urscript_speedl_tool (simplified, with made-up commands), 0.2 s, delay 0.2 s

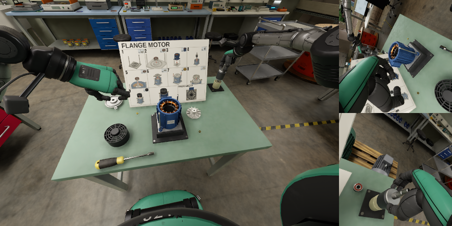R 330 349 638, -2 100 0, 10 0 99, 34, tips 15 22 124, 24 71 125, 5 72 126, -10 43 56, -22 42 51. L -173 263 276, -3 93 37, -100 0 -7, 12, tips 17 -28 106, 18 -66 108, 7 -44 74, -10 -40 66, -21 -39 60. Base. Head -9 42. Camera 482, 2 77 64, 100 -2 0

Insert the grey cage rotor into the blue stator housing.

right: speedl(in_tool([0.001, 0.002, 0.019, 0.00, 0.00, 0.00]), a=5)
right: rq_move(204)
right: set_thumb([-0.010, -0.089, 0.047])
right: set_index([0.004, 0.047, 0.017])
right: set_middle([0.000, 0.047, 0.022])
right: set_ring([0.000, 0.000, 0.000])
right: set_little([0.000, 0.000, 0.000])
left: speedl(in_tool([0.000, 0.000, 0.000, 0.00, 0.00, 0.00]), a=5)
left: rq_move(223)
left: set_thumb([0.000, 0.000, 0.000])
left: set_index([0.000, 0.000, 0.000])
left: set_middle([0.000, 0.000, 0.000])
left: set_ring([0.000, 0.000, 0.000])
left: set_little([0.000, 0.000, 0.000])
set_base([0.000, 0.000, 0.00])
set_head([0.00, 0.00])
